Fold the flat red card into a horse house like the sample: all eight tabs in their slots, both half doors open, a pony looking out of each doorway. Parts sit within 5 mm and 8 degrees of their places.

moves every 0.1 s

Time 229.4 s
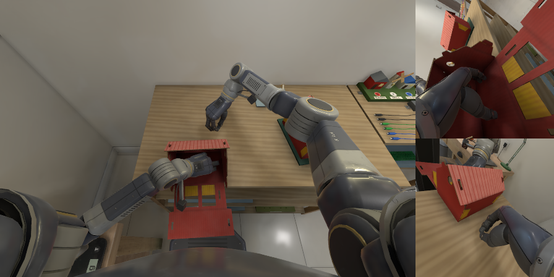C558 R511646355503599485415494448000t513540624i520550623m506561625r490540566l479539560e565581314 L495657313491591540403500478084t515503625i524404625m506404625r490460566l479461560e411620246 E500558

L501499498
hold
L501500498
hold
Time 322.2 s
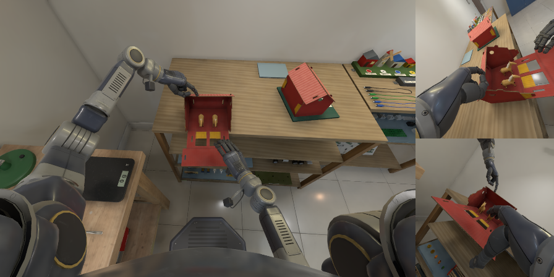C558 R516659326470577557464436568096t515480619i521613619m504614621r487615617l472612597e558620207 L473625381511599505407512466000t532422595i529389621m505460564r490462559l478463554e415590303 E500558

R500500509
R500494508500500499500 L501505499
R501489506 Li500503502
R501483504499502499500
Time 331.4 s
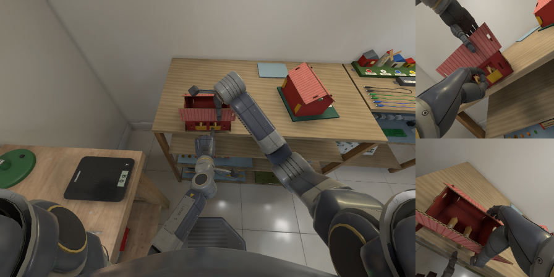C558 R512626369500600505500495600096t516484620i521614619m504615620r488614617l472608600e562613292 L502654341500581558500558419000t532422595i529390622m505460564r490462559l478463554e461626223 E500558

L499503513498500500500
Rr500501500 L499504516497499500500
L498504516498499500500
L498505512499500500500
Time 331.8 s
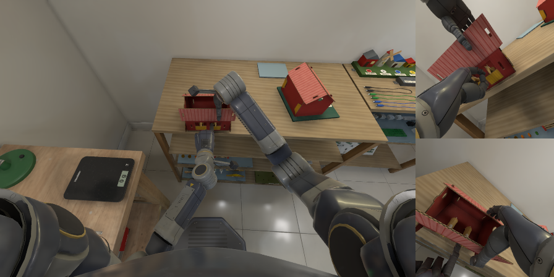C558 R512626369500600505500495600096t516484620i521614619m504615620r488615617l472608600e562613292 L502656348499583555500555417000t532422595i529390622m505460564r490462559l478463554e460628230 E500558

Rr500499500 L499506508
L500506504
L500506501
Rr500501500 L500505497500499499500
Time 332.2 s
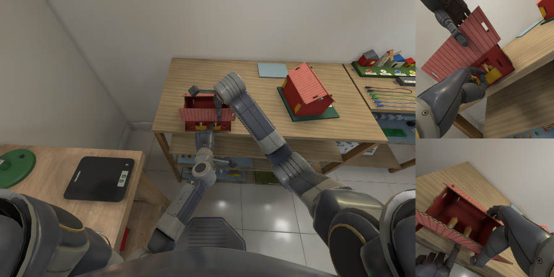C558 R512626369500600505500495600096t516484620i521614619m504615620r488614617l472608600e562613292 L502659350500583555500555417000t532422595i529390621m505460564r490462559l478463554e461628232 E500558

L500505493500498499500
L502505489500498500500
Rr500499500 L503505487500497500500
L506505486500497499500
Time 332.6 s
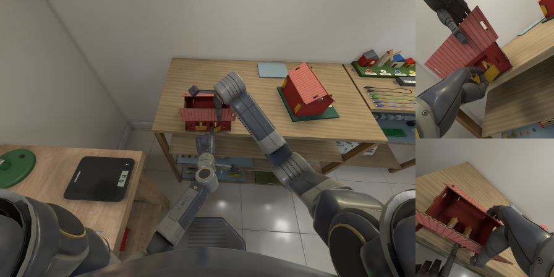C558 R512626369500600505500495600096t516484620i521614619m504615620r488614617l472608600e562613292 L503661345498583555504555417000t532422595i529388621m505460564r490462559l478463554e460628230 E500558

L509505485499497499500i500503501
Rr500501500 L513505486499496500500
L516505487500496500500i500503501
Rt501500500 L518503489500496499500i500503501
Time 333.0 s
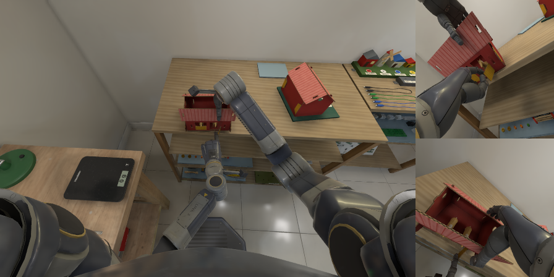C558 R512626369500600505500495600096t516484620i521614619m504615620r488615617l472608600e562613292 L509663340496583555510555417000t532422595i529390621m505460564r490462559l478463554e463627228 E500558

Rr500499500 L520501491500496499500
L521500495500496500500
L521500499500497500500
Rr500501500 L519499502500497499500
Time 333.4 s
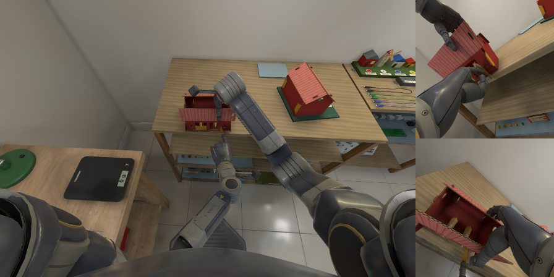C558 R512626369500600505500495600096t516484620i521614619m504615620r488614617l472608600e562613292 L518663338493584554515555418000t532422595i528392622m505460564r490462559l478463554e473624228 E500558

Rt499500500 L516499504500497499500
L513499505
Rr500499500 L510498505500499500500i500499500
L505498503
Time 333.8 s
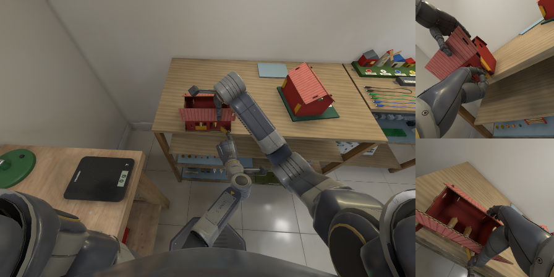C558 R512626369500600505500495600096t516484620i521614619m504615620r488614617l472608600e562613292 L523663341492584554518555418000t532422595i527393622m505460564r490462559l478463554e481621231 E500558

Li501498499
Rr500501500 L500500500
Li503497498
Li503496498
Rt501500500r500499500 L499500499i504497499
L493499494500502500500i504496499
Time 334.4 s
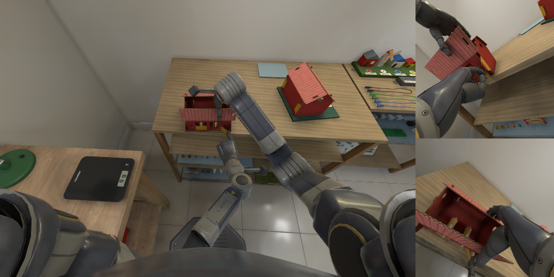C558 R512626369500600505500495600096t516484620i521614619m504615620r488614617l472608600e562613292 L522663340492584554518555418000t532422595i529391621m505460564r490462559l478463554e482621231 E500558

L484498490500504500500
Ri499497501r500501500 L478495489500505501500
L477490490500505501500i500499500
L475488495500505501500i498501500
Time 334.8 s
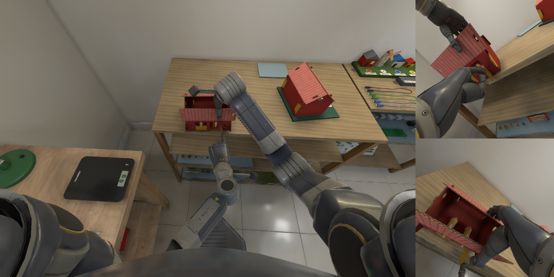C558 R512626369500600505500495600096t516484620i521614619m504615620r488615617l472608600e562613292 L514660336496584555511555417000t532422595i531388621m505460564r490462559l478463554e469625226 E500558

Ri500497501r500499500 L472488501500505502500
L470489506500505501500
L469490509500505501500
Rt499500500 L469490509500505501500
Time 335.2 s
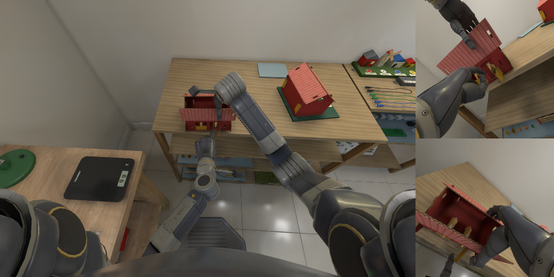C558 R512626369500600505500495600096t516484620i521613619m504615620r488614617l472608600e562613292 L501655339499583555503555417000t532422595i529390621m505460564r490462559l478463554e457627225 E500558

Rr500501500 L470491508500504501500
L480494505500502501500
hold
Rt501501500r500499500
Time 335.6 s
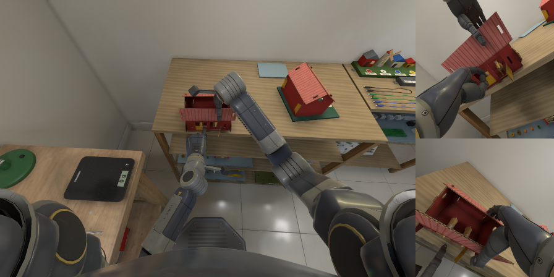C558 R512626369500600505500495600096t515484620i521614619m504615620r488615617l472608600e562613292 L494653341500583555500555417000t532422595i529390621m505460564r490462559l478463554e457626221 E500558

hold
L499500499
Rr500501500
L500501502
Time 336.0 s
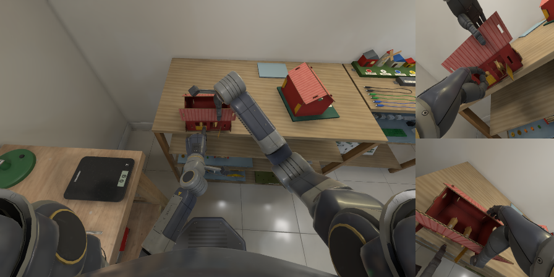C558 R512626369500600505500495600096t516485620i521614619m504615620r488614617l472608600e562613292 L494653341500583555500555417000t532422595i529390621m505460564r490462559l478463554e457626221 E500558

L501504509
Rt500499500r500499500 L501506514
L500506515
L500506512
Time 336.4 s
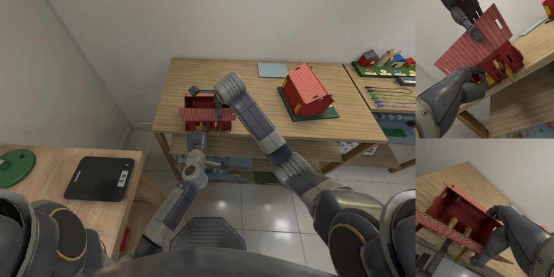C558 R512626369500600505500495600096t516484620i521614619m504615620r488614617l472608600e562613292 L494655347499583555501555417000t532422595i529390621m505460564r490462559l478463554e454629229 E500558

Rr500501500 L500506508
L500507505
L500506502
Rr500499500 L500506498499501500500
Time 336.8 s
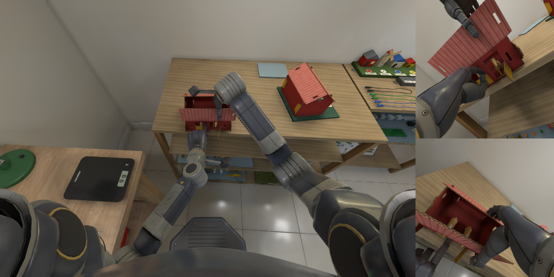C558 R512626369500600505500495600096t516484620i521614619m504615620r488615617l472608600e562613292 L494658349500583555500555417000t532422595i529389620m505460564r490462559l478463554e451630233 E500558

L500505494499502500500i500501501
L500505491500502500500i500502501
Rr500501500 L498506489500502500500e515495479
L495507487500503501500i500505502
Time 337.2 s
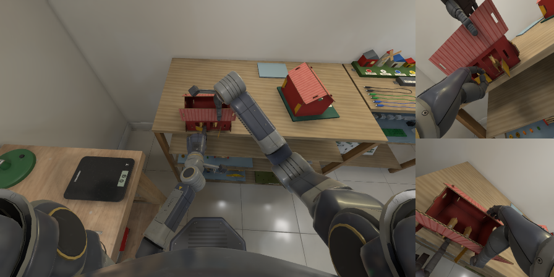C558 R512626369500600505500495600096t516484620i521614619m504615620r488614617l472608600e562613293 L494660346502583555498555417000t532422595i529385619m505460564r490462559l478463554e455628227 E500558

L492507485499504501500i500505502
Rr500499500 L489507485499504501500i500506503
L485504487500504501500i499506503
L482503489499504501500i499506502
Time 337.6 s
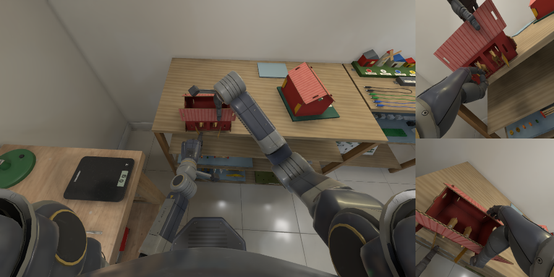C558 R512626369500600505500495600096t516484620i521614619m504615620r488614617l472608600e562613293 L488662340504584555492555417000t532422595i529391622m505460564r490462559l478463554e460624217 E500558

Rr500501500 L480502492499503501500
L479501495500503501500
L479500498500504501500i499500500
Rr500499500 L480499502500504501500
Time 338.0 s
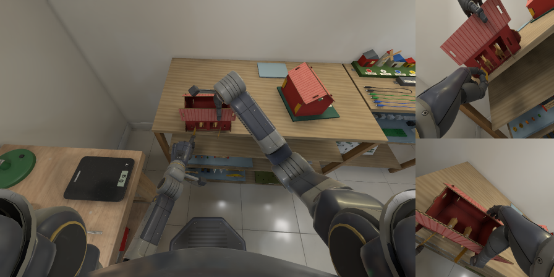C558 R512626369500600505500495600096t516484620i521614619m504615620r488615617l472608600e562613293 L479663338506584554486554417000t532422595i528394622m505460564r490462559l478463554e451624215 E500558

L483498505500503500500i500499500
L486498505500502500500i500498500
Rr500501500 L489498505
L493499504i500498499
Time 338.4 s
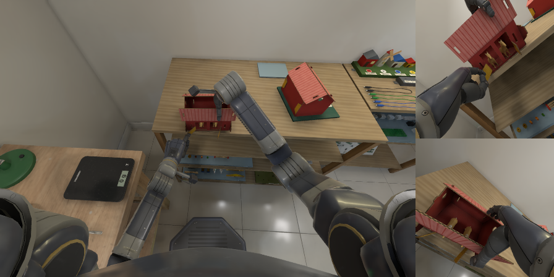C558 R512626369500600505500495600096t516484620i521613619m504614620r488614617l472608600e563613292 L474662341507584554483554418000t532422595i529392622m505460564r490462559l478463554e443625217 E500558

L497499502500500500500
Rr500499500
Li499498499
hold
Rr500501500 Li499498499
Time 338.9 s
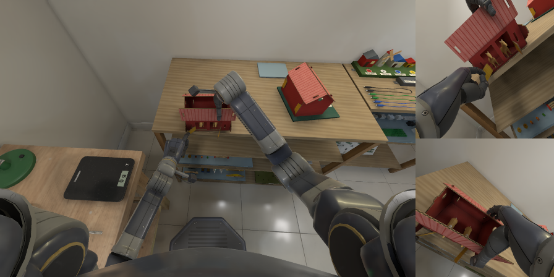C558 R512626369500600505500495600096t516484620i521613619m504614620r488614617l472608600e562613292 L473662341507584554483554418000t532422595i529391621m505460564r490462559l478463554e442625218 E500558

L503500497i499498499
L510500492500498500500
Rr500499500 L517497488500496499500i500499500
L520492489500495499500
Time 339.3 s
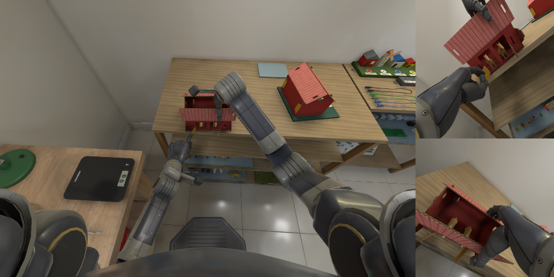C558 R512626369500600505500495600096t516484620i521613619m504614620r488614617l472608600e563613292 L479661337506584554487554417000t532422595i528389621m505460564r490462559l478463554e448624215 E500558

L515488490500498500500
Rr500501500 L503483492500504501500i500501500
L494482492500509501500
Rt499501500 L489483495500510501500e463498503
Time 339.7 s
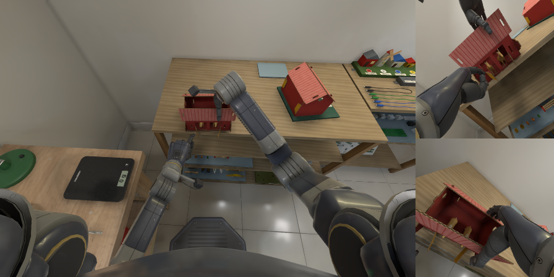C558 R512626369500600505500495600096t516484620i521613619m504614620r488615617l472608600e562613293 L479654334508584553480554418000t532422595i528390621m505460564r490462559l478463554e444623212 E500558

Rr500499500 L486486496500511502500e464497505
L487487497500511502500e463496507
L492490499500507501500
Rr500501500
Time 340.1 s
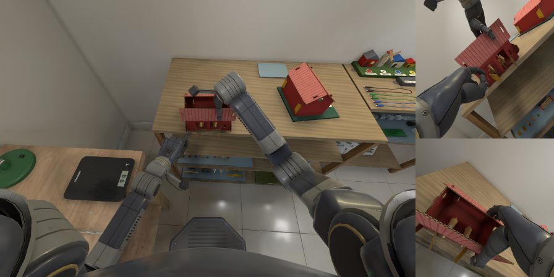C558 R512626369500600505500495600096t515485620i521613619m504614620r488614617l472608600e563613292 L475650333513584552469554421000t532422595i528390621m505460564r490462559l478463554e430622215 E500558

Rt501500500
hold
Rr500499500
hold
hold
Rr500501500
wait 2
